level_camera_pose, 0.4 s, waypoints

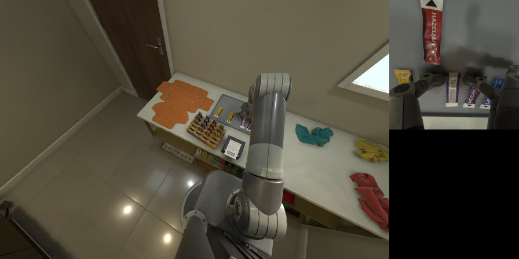R 398 850 586, 6 100 -3, 92 -7 -39, 35, tips 0 -30 157, 30 121 160, 0 28 160, -30 124 157. Base. Camera 1659, 0 87 50, 100 0 0
R599712396506600497592493461035t500500500i500500500m500500500r500500500 B500500500

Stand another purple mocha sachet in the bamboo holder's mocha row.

R599713396506600497592493461025t500504501i500503497m500494500
